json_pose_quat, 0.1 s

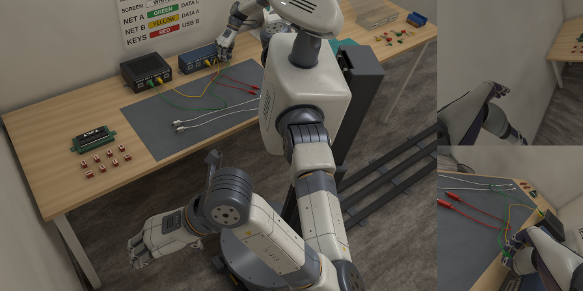R 186 -671 49, 0 2 -100, 67 74 2, 7, tips 19 37 124, 25 61 126, 6 57 126, -10 43 56, -22 42 51. L 397 483 429, 0 0 -100, -100 0 0, 96, tips 15 12 123, 21 -106 124, 4 -106 125, -13 -107 122, -28 -104 102. Base. Camera 344 806 1097, -7 -66 -75, -100 5 4
{"right": {"position": [0.186, -0.671, 0.049], "rotation": [0.002, -0.361, -0.932, -0.009], "gripper": 0.007, "thumb": [0.019, 0.037, 0.124], "index": [0.025, 0.061, 0.126], "middle": [0.006, 0.057, 0.126], "ring": [-0.010, 0.043, 0.056], "little": [-0.022, 0.042, 0.051]}, "left": {"position": [0.397, 0.483, 0.429], "rotation": [0.000, -0.707, 0.707, 0.000], "gripper": 0.096, "thumb": [0.015, 0.012, 0.123], "index": [0.021, -0.106, 0.124], "middle": [0.004, -0.106, 0.125], "ring": [-0.013, -0.107, 0.122], "little": [-0.028, -0.104, 0.102]}, "base": [0.000, 0.000, 0.000]}

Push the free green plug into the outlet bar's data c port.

{"right": {"position": [0.189, -0.670, 0.049], "rotation": [-0.002, -0.349, -0.937, -0.010], "gripper": 0.000, "thumb": [0.018, 0.055, 0.117], "index": [0.022, 0.049, 0.122], "middle": [0.006, 0.048, 0.121], "little": [-0.021, 0.041, 0.052]}}
